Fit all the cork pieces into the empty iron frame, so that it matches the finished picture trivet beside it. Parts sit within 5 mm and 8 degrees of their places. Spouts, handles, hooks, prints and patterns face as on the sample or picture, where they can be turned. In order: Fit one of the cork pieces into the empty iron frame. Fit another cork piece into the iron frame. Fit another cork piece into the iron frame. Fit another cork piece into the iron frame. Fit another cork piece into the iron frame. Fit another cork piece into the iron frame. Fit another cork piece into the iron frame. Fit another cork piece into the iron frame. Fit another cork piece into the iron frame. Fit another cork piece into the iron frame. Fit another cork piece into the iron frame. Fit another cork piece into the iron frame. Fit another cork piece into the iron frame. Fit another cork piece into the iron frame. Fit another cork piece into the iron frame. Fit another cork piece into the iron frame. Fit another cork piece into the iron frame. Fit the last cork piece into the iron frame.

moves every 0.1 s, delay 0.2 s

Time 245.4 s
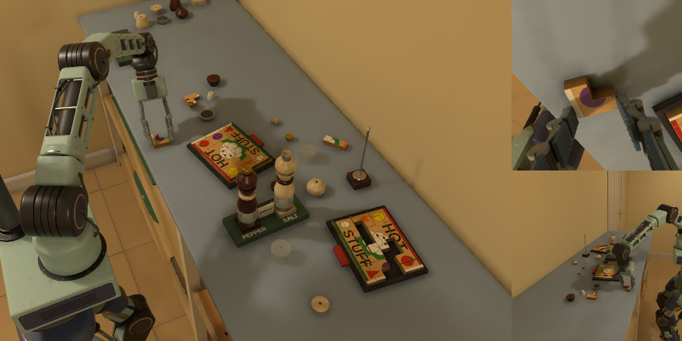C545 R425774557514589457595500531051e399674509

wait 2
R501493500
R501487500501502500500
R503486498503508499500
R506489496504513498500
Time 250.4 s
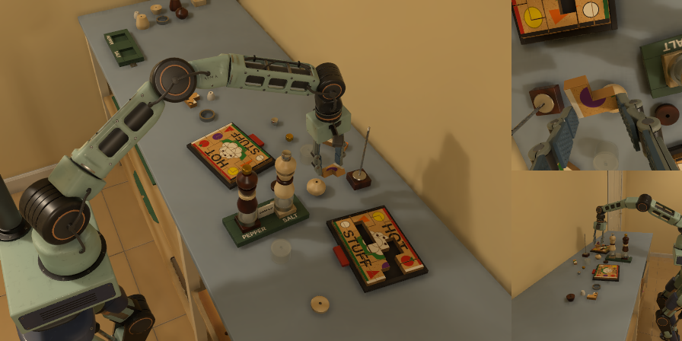C545 R551747498512599507408514464051e457664477

R522503479504518498500
R521503478504518499500
R520504478504518499500
R519505477504518498500
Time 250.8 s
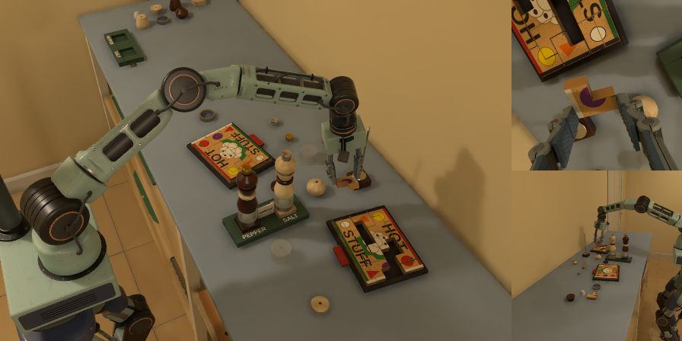C545 R560749489516598509402517492051e462667472

R518505476504518498500e508507495
R517504475504518498500e508506494
R517505475504518498500
R515506475505519498500
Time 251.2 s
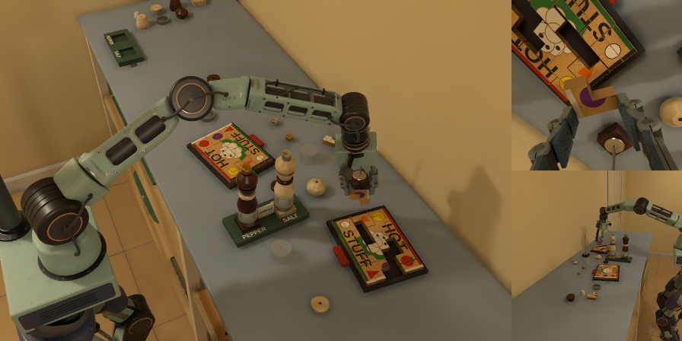C545 R568751479521597510404519520051e466670469

R514506474505519498500
R514506474506518498500
R513507474506517498500
R513508474506518498500
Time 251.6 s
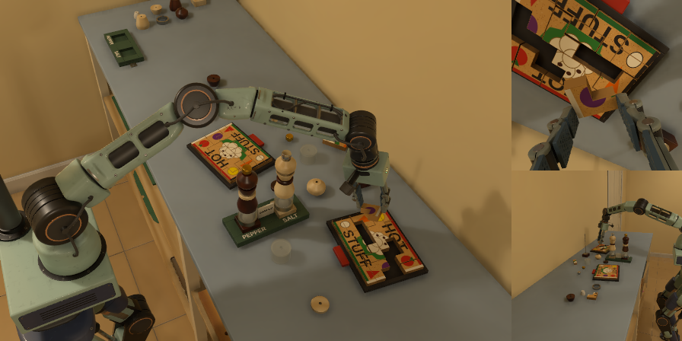C545 R575754467527596511414519547051e469671464

R512508474506518498500
R511508474506517498500
R510510474506517498500
R509510475507517498500
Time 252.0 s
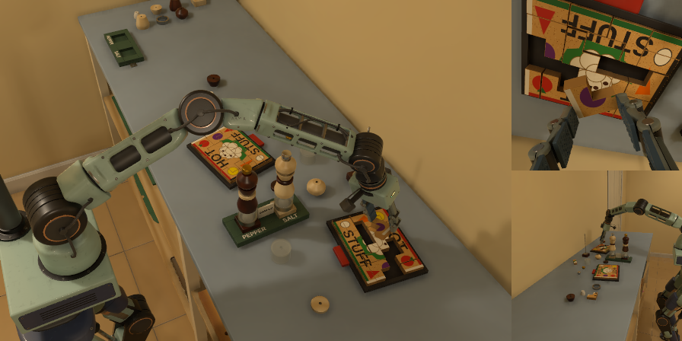C545 R580757456533594512430515570051e472672460

R508511474508518498500
R508510475508517498500e505505493
R507510478506515498500e505505494
R505509482505513499500e504503493
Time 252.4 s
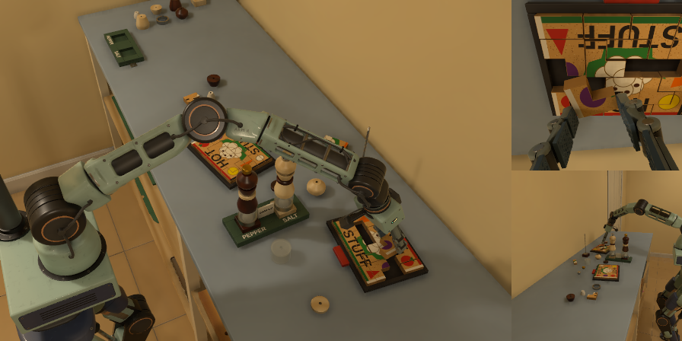C545 R583762445539591514451507587051e474674456

R504508484505511499500e504502493
R503507486505509499500e503502494
R502504492503505499500
hold
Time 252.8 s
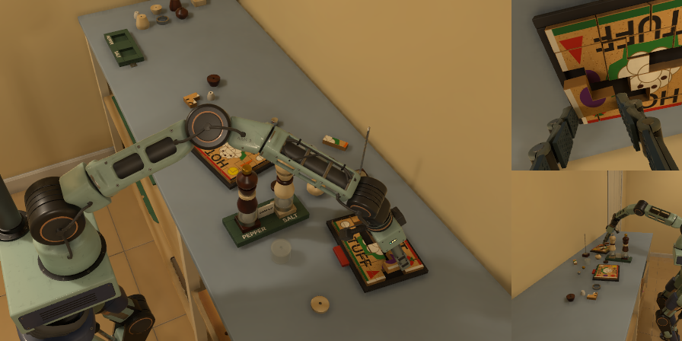C545 R585765438542589514467501594051e476675453

hold
hold
R500501501
R500503501
R500505502
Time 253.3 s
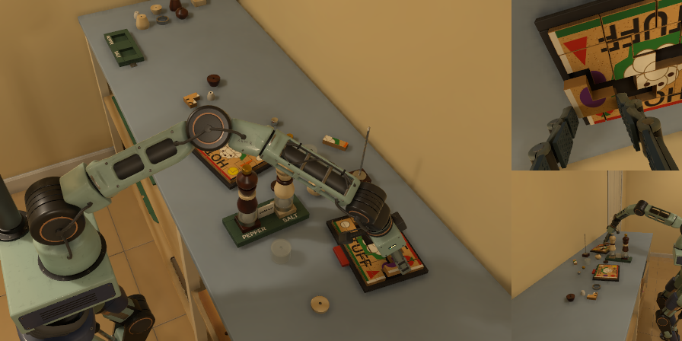C545 R586766437543589514468501595051e476675453

R500505502
R499505501
R499505500
R500506501
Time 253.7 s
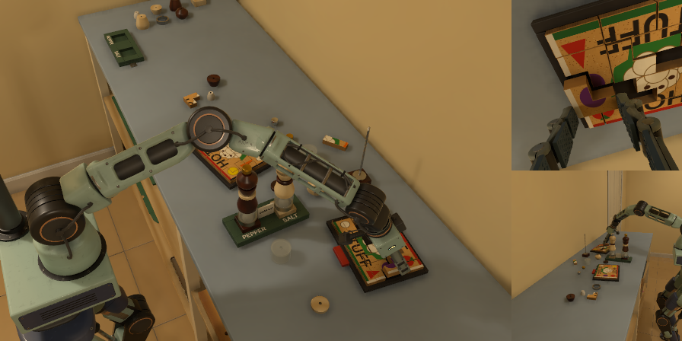C545 R586767438543589514468501595051e476676453

R500505501
R500505500
R500505500
R500505499
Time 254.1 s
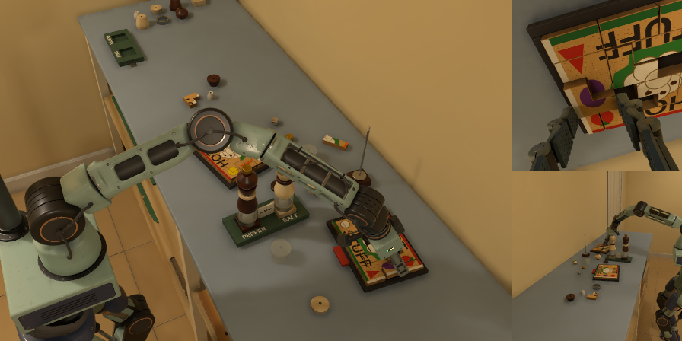C545 R585770438543589514468501595051e476677453

R500504499
hold
hold
R500500500500500500510
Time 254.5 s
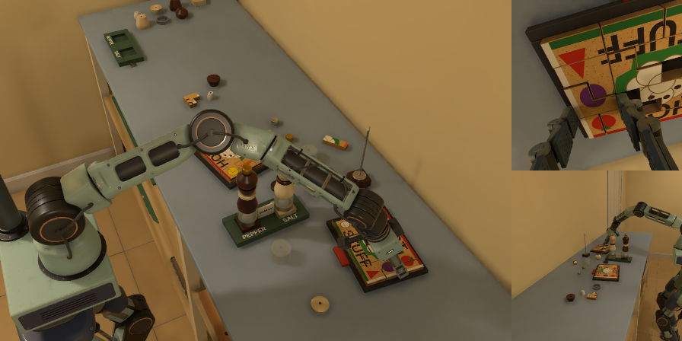C545 R585772438543589514468501595051e477678453

R500500500500500500505
hold
hold
hold
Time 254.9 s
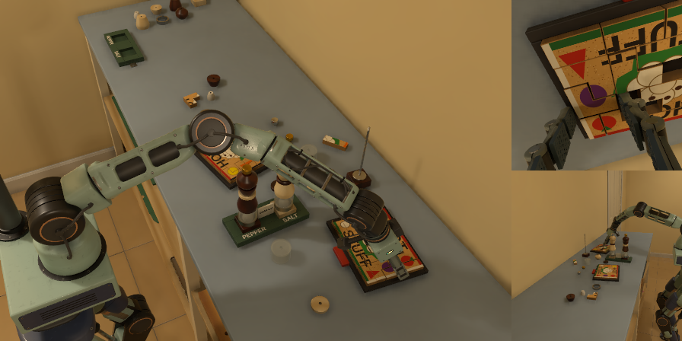C545 R585772438543589514468501595058e477678453

R500494500
R500488501
R495484513500498500500
R489484528500495500537
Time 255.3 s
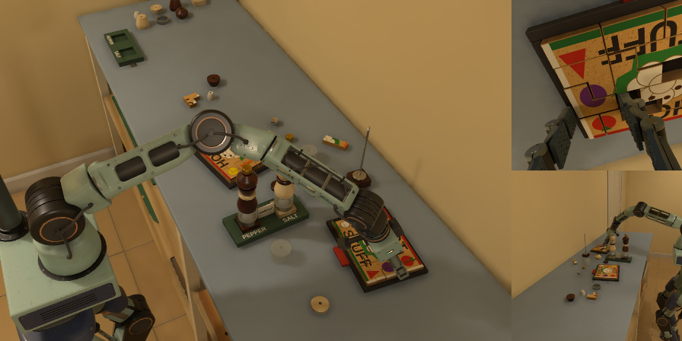C545 R585770438543589514468501595056e476676453

R484486541500492501500
R482487546500491501500e485487522
R481490549500491501500
R480492550500492501500
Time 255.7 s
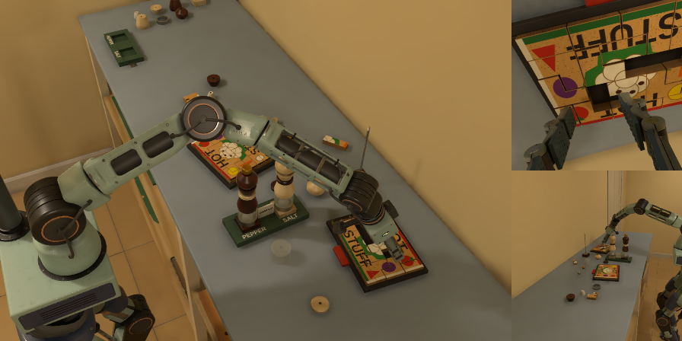C545 R580764451541589518460500592067e470670460

R479493550500493502500
R479494549500493502500
R479496549501493502500
R478497548501492502500
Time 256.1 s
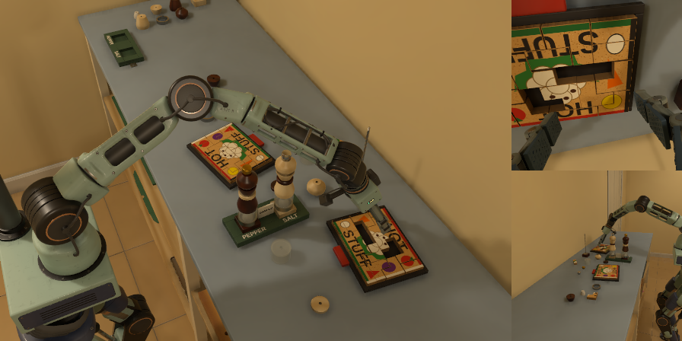C545 R571760475537590523448499586093e463665469

R478498549502491503500e487499516
R478498549502491503500
R479500549502491502500
R479501551502490502500
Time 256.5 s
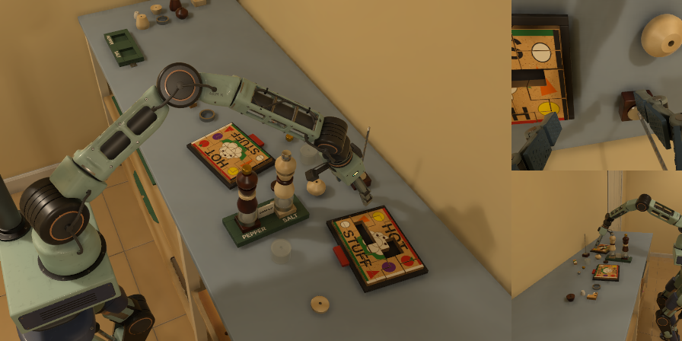C545 R561759496531591529438496579093e457664476

R482501551503489501500
R485503551503489500500
R494504551503490498500
R502505553503490496500
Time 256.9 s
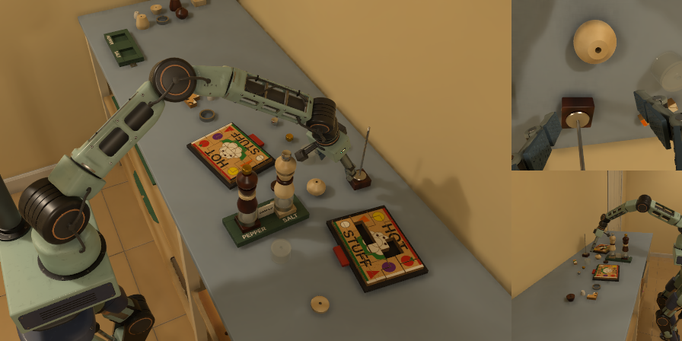C545 R554759516525590535428493569093e455666480

R510505552503490494500
R515505550503490493500
R516505542503491494500
R513504533503493495500
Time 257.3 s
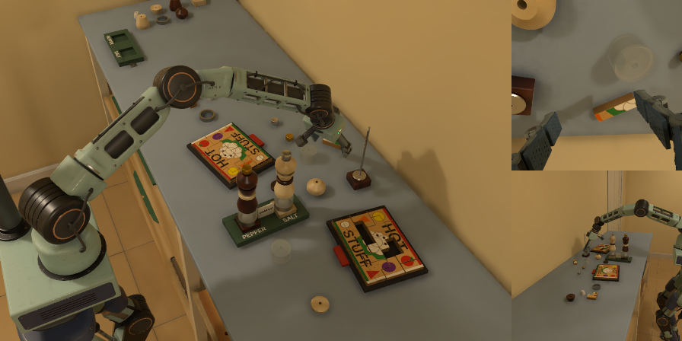C545 R555761538525587542418496557093e459678484

R510502523503495496500
R508501518502497497500
R505502510501499498500
R502501504
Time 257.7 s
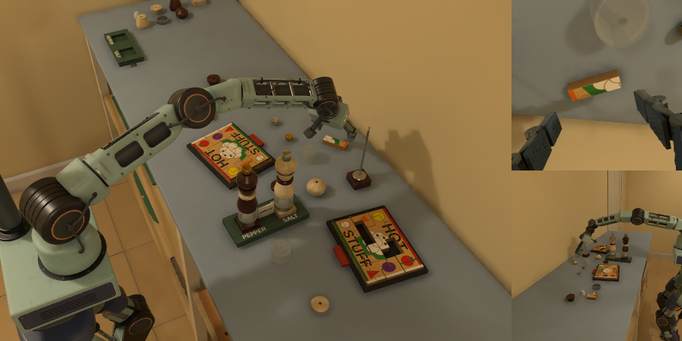C545 R560763552525585547413499549093e464690482

hold
hold
hold
hold
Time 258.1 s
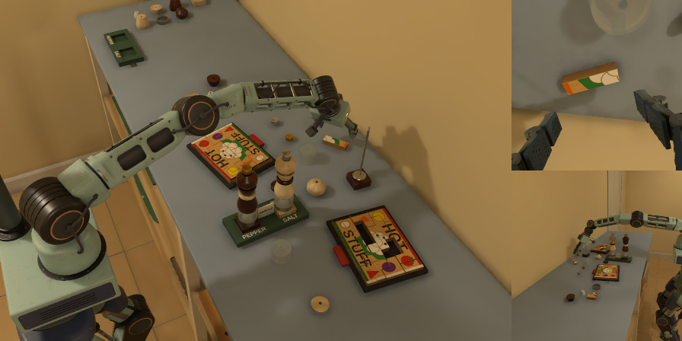C545 R561763553526584547412500548093e464691482

R501506500
R501514500
R500521500
R500523500
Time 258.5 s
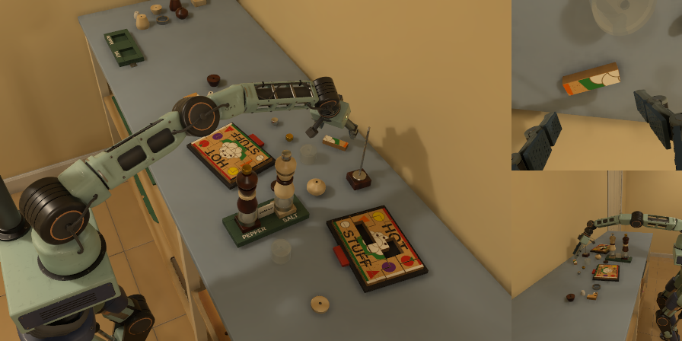C545 R561766554526584547412500548093e465693482

R500519499
R500513499
R500506500
hold
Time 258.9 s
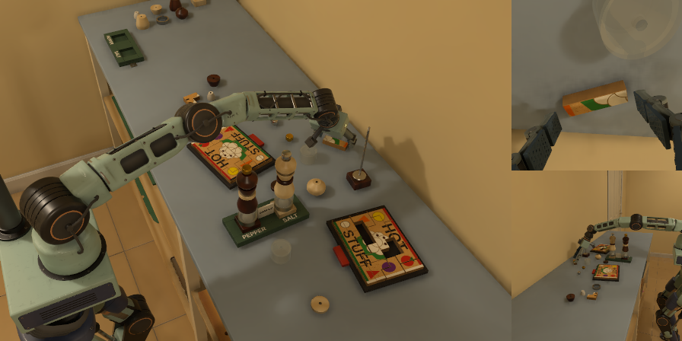C545 R561774553526584547412500548093e465697482

hold
R500500500500500500479
hold
hold
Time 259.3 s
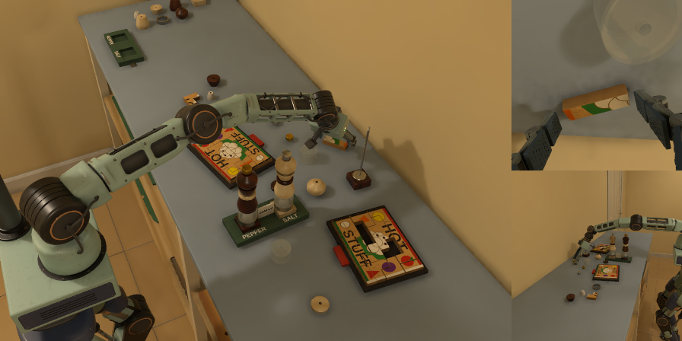C545 R561774554526584547412500548092e466697482

hold
hold
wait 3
R499493499500499500500
R498485497501498500500
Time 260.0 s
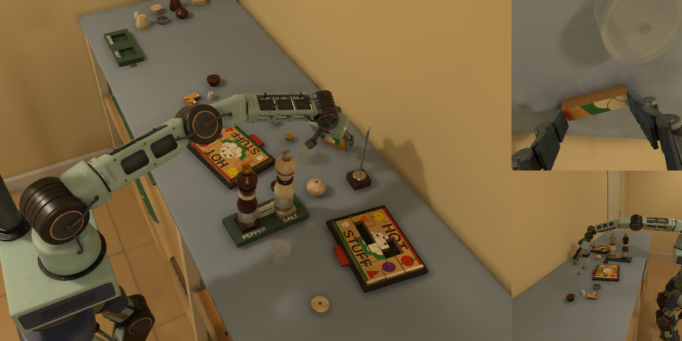C545 R561774554526584548412500548077e466697482

R495477488501493499500e495474500
R492474478500487498500
R489475471498484499500
R487478465496483499500
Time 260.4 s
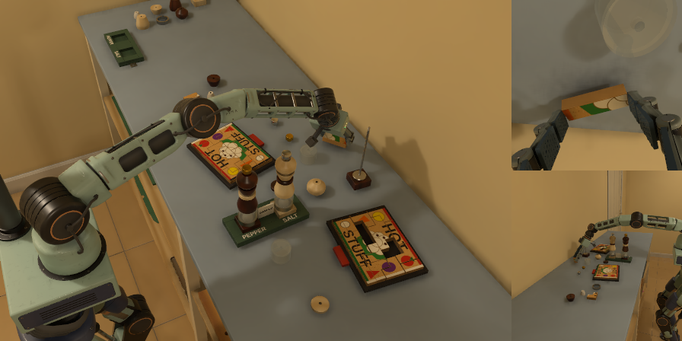C545 R560767550524583550409501541077e464687481

R486481458495482500500
R485482452495483500500
R487485447495483501500
R487488446494483501500
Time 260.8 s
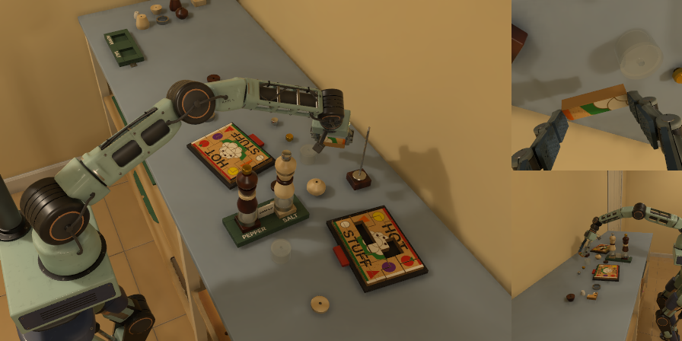C545 R554758534513585551402505517077e463673475

R490492446495483501500
R491494445495483501500e508493482
R493496443496482501500e510498481
R493498443497482502500
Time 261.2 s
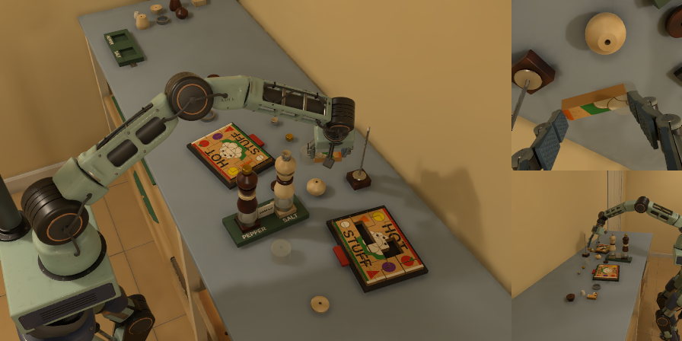C545 R549753511501588547400505492077e465666466

R494500444497482502500
R493502444498481502500
R492504444499481503500
R490504445499482503500
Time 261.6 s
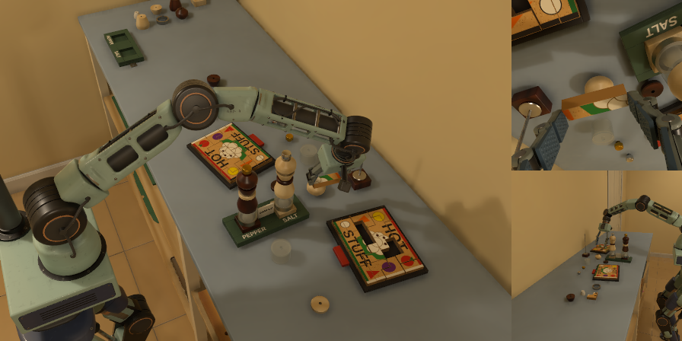C545 R546752487487590541406502466077e470666456

R487505447500481503500
R483506449500481504500
R481508450501482504500
R478510451501482504500
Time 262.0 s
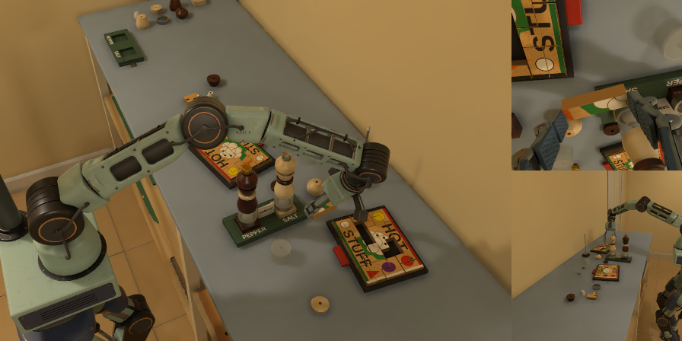C545 R541754463473589535420499441077e476669446

R476514453502481504500e506508488
R475518456502481504500
R476524458503482504500
R479528463504484502500
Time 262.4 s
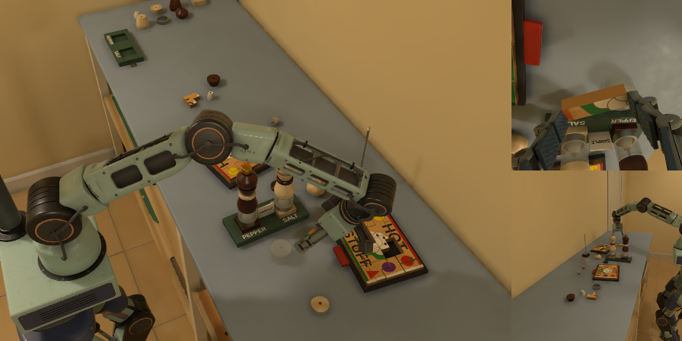C545 R531759442459587529439497421077e478672440

R486527474503488501500
R492523485501492500500
R497517494500496500500
R499511499
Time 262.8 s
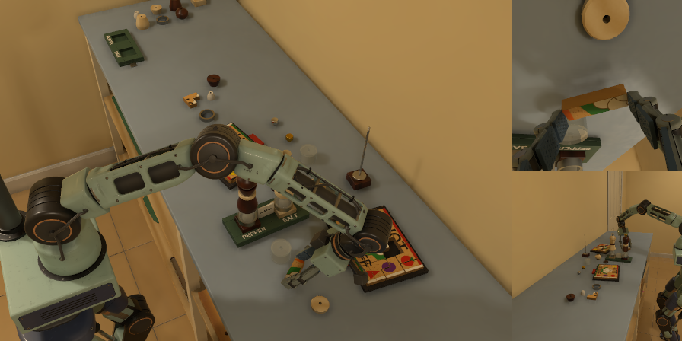C545 R523770428451584523457500410077e481677436

R501505500
hold
R500500500
hold
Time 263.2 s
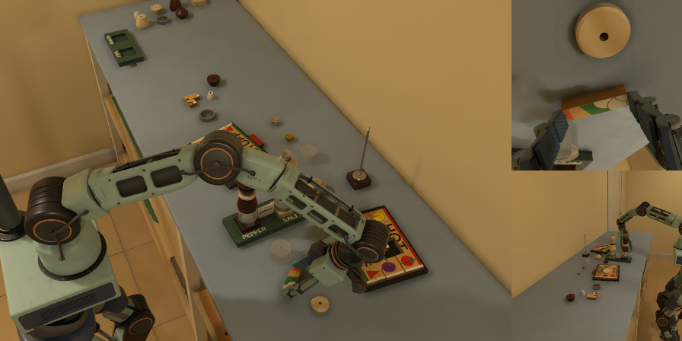C545 R523774427450584522459500409077e481679435

R500500501500500500510
R500500501500500500505
R500500500
hold
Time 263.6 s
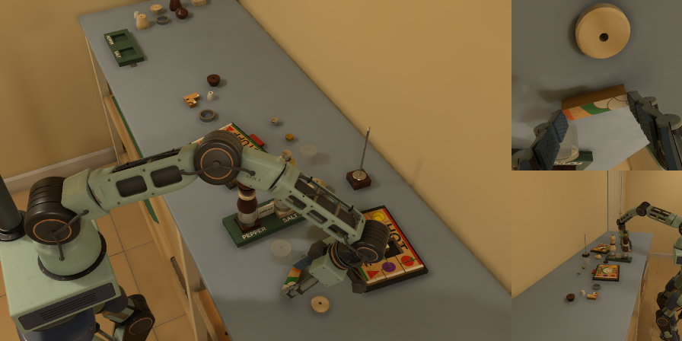C545 R523774427450584522459500409083e481678436

R500499500
R500494500
R500488500500500499500
R500484500498500495500
